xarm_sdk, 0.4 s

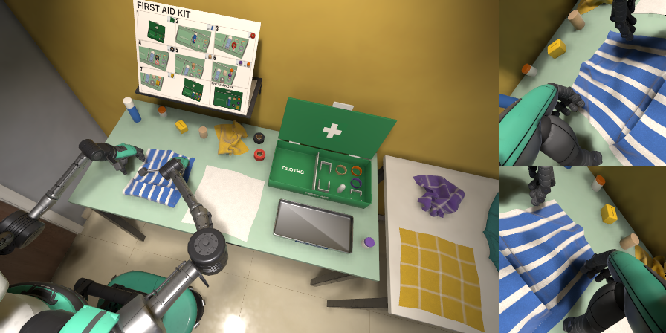R 596 -100 65, -12 -4 -99, 92 37 -13, 74, tips 15 2 125, 21 92 126, 4 92 126, -13 91 122, -27 93 108. L 595 99 67, -12 5 -99, -92 36 13, 74, tips 15 -2 124, 21 -92 125, 4 -92 125, -13 -92 122, -27 -92 108. Base. Camera 195 -457 1019, 48 7 -87, 23 -97 5
right.set_servo_cartesian([596.4, -100.2, 64.6, -172.7, -0.3, 112.0])
right.set_gripper_position(657)
right.move_thumb(15.1, 2.4, 124.5)
right.move_index(21.2, 91.8, 125.7)
right.move_middle(3.9, 91.6, 125.6)
right.move_ring(-12.8, 91.5, 121.9)
right.move_little(-27.5, 93.0, 107.7)
left.set_servo_cartesian([594.8, 99.5, 67.4, 172.7, 0.4, -111.6])
left.set_gripper_position(656)
left.move_thumb(14.7, -2.5, 124.2)
left.move_index(20.8, -91.5, 125.2)
left.move_middle(3.9, -91.7, 125.1)
left.move_ring(-12.8, -91.7, 121.8)
left.move_little(-27.4, -91.7, 108.3)
base.move(0.0, 0.0, 0.0)

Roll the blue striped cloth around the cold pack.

right.set_servo_cartesian([627.2, -94.9, 63.3, -177.0, -0.2, 110.3])
right.set_gripper_position(663)
right.move_thumb(15.2, 2.3, 124.4)
right.move_index(21.2, 92.2, 125.7)
right.move_middle(3.9, 92.1, 125.6)
right.move_ring(-12.8, 92.5, 121.9)
right.move_little(-27.3, 92.9, 107.6)
left.set_servo_cartesian([624.1, 94.7, 66.6, 177.0, 0.1, -109.8])
left.set_gripper_position(662)
left.move_thumb(14.8, -2.1, 124.2)
left.move_index(20.8, -91.9, 125.2)
left.move_middle(3.9, -91.8, 124.8)
left.move_ring(-12.8, -92.1, 121.8)
left.move_little(-27.5, -93.3, 108.1)
